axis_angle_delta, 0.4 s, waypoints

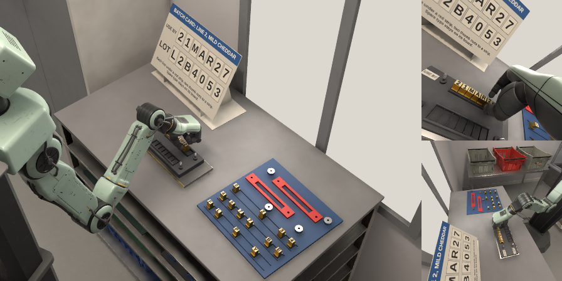R 613 -125 851, 3 -2 -100, 87 -50 4, 10, tips 20 36 149, 21 77 150, 8 52 85, -13 48 77. Camera -517 -743 2249, 62 28 -73, 42 -91 0

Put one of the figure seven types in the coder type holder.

position: -2.3 -3.8 3.6; rotation: 0.23 0.74 -0.63 0.9; gripper: 1.0; thumb: 0.0 -0.1 0.0; index: 0.0 0.0 0.0; middle: 0.0 0.0 0.3; ring: 0.0 0.0 0.2
